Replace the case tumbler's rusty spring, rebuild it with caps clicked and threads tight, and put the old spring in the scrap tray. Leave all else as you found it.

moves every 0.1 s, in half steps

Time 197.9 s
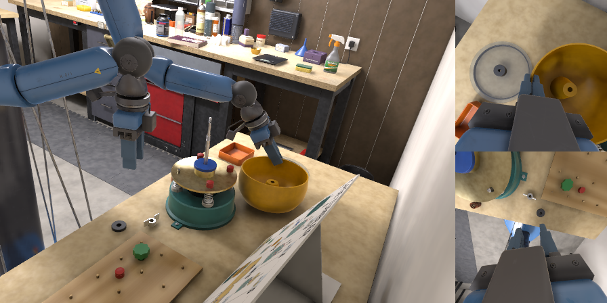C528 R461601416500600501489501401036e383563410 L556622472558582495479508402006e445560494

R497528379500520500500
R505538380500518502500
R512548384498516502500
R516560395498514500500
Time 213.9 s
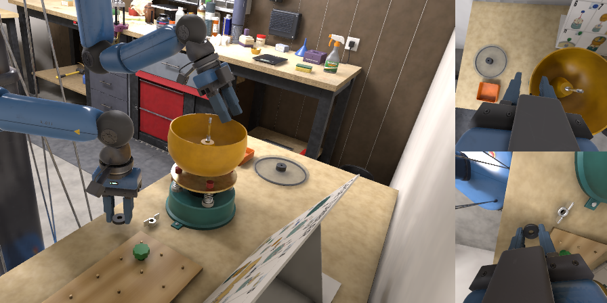C528 R455637408502600500600498498031e374565409 L515583453553582478444515418040e418566499

R516404510501508484500 L516458512500496502500
R526390514502512482500 L538468533497488504500
R537384518502516480500 L563486550495480505500
R544384524504518480500 L585512565494474507500
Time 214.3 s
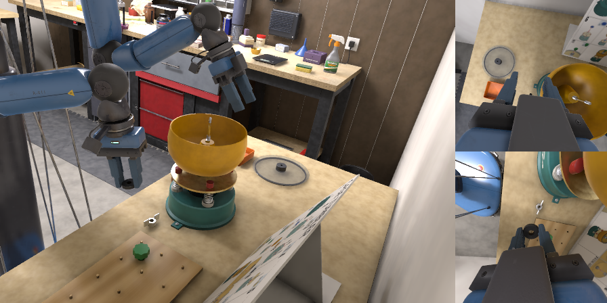C528 R461610412518598500598482487031e372565410 L526577462553583482453511412054e426565496

R550388527506522483500 L593538573494472507500
R555392530508524483500 L592558570494472507500
R560396533511526486500 L583572564495474505500
R564398536512530490500 L575580561495476503500
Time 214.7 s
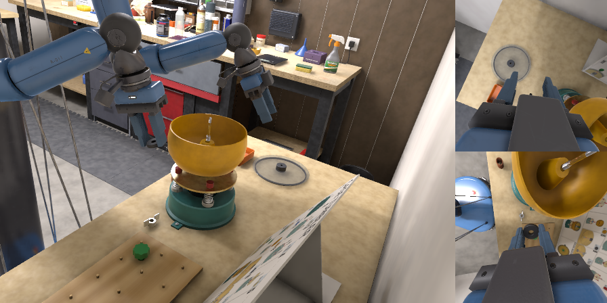C528 R472589418528596502592473471031e381563411 L543588475551585488469505405054e438563497

R569406541513534497500 L568590555497476504500
R576420547514538503500 L563598550497478504500
R582438548514540511500 L558602547498480502500
R583462550512542521500 L553602542498484502500
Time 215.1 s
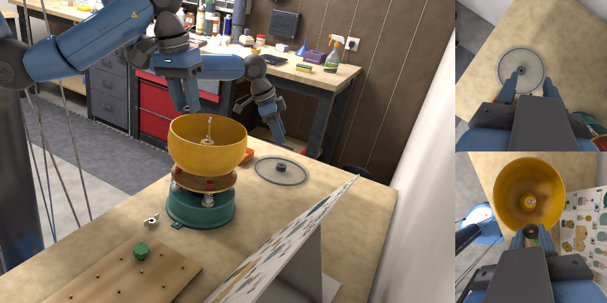C528 R488571427527596503580480443031e404553416 L557609487550586494486502401054e448559498

R572488546506540528500 L542596533498486502500
R552512535502532531500 L532580525498490500500
R530522521498520528500 L519560514498494500500
R511520508498510518500 L507538506500496500500
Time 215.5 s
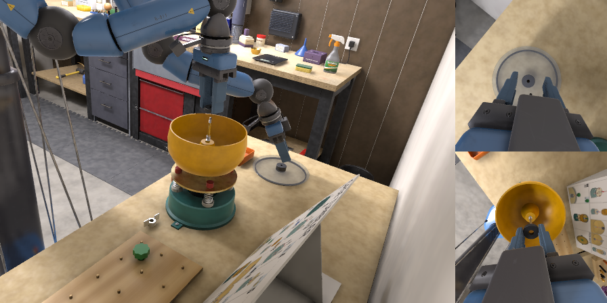C528 R501573436503600500566498425031e423537422 L566629493550587497494500400054e459554499

R500514502498504510500 L500520502
hold
R498500500500500500500
hold
